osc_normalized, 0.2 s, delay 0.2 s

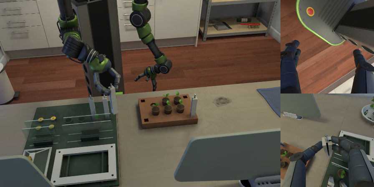R 535 -229 1013, 82 -2 -58, -2 -100 0, 15, tips 0 -16 144, 12 15 146, -12 16 146. L 78 217 561, -28 -20 -94, -77 -53 34, 126, tips 0 75 145, 12 -74 147, -12 -74 147. Base. Camera 1287 -540 1640, -67 40 -63, 53 85 -3

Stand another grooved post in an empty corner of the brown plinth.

[0.005, 0.313, -0.005, 0.006, -0.003, 0.249, 1.00, 0.000, 0.000, 0.000, 0.000, 0.000, 0.000, 0.000, 0.000, 0.000, 0.000, 0.000, 0.000, 0.000, 0.000, 0.000, -1.00, 0.000, 0.000, 0.000, 0.000, 0.000, 0.000, 0.000, 0.000, 0.000, 0.000, 0.000, 0.000]
